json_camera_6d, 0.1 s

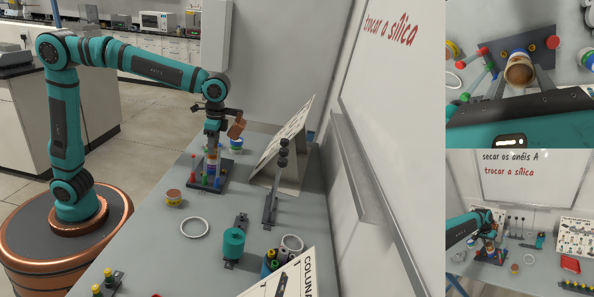R -34 -4 966, -7 87 49, 25 -46 85, 59. Camera 588, 7 -87 -49
{"arm": {"position": [-0.034, -0.004, 0.966], "rotation": [-0.966, -0.180, 0.186, 0.249, -0.457, 0.854], "gripper": 0.059}}

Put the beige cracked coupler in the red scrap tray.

{"arm": {"position": [-0.034, -0.009, 0.963], "rotation": [-0.966, -0.180, 0.186, 0.249, -0.457, 0.854], "gripper": 0.056}}
